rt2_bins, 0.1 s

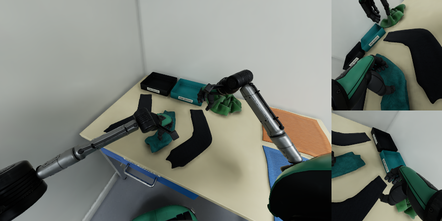R 501 -332 931, -1 0 -100, 100 8 -1, 45, tips 15 17 124, 21 77 125, 5 77 125, -12 78 121, -27 79 109. L 444 -116 843, 3 -1 -100, -69 73 -3, 60, tips 15 -9 124, 21 -84 126, 4 -84 125, -13 -85 122, -27 -87 109. Base. Head -15 40. Camera 123 -22 1330, 68 -20 -71, -26 -97 2

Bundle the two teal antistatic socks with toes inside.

0 128 128 128 128 128 128 135 128 128 128 128 128 128 128 128 128 128 128 128 128 128 128 128 128 125 128 128 128 96 128 128 128 128 128 128 128 128 128 128 128 128 128 128 128 128 128 128 128 128
